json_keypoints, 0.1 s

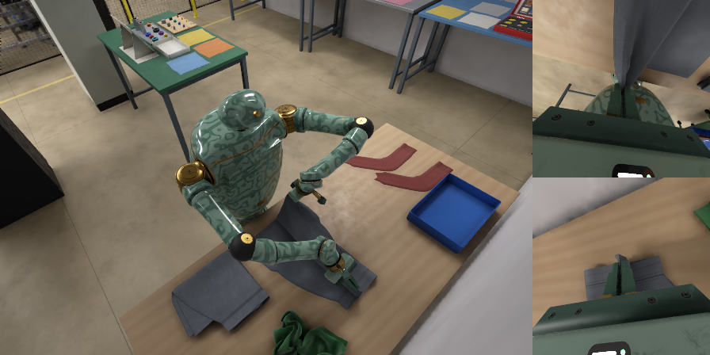R 667 -7 870, 65 17 -74, 1 -98 -21, 4. L 285 71 981, -40 1 -92, -1 -100 -1, 4. Base. Camera 801 -478 1975, -52 41 -75, 67 74 -6
{"right": {"points": [589.4, -26.5, 959.3, 667.0, 5.1, 872.6, 667.1, -18.4, 867.5]}, "left": {"points": [332.4, 69.4, 1090.7, 284.5, 58.7, 980.6, 284.8, 82.6, 980.8]}, "base": [0.0, 0.0, 0.000]}

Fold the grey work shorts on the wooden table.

{"right": {"points": [588.8, -39.5, 948.0, 666.2, -0.1, 864.5, 666.5, -20.9, 857.8]}, "left": {"points": [333.3, 49.4, 1074.8, 282.3, 38.8, 966.1, 282.6, 61.0, 966.1]}, "base": [0.0, 0.2, 0.000]}
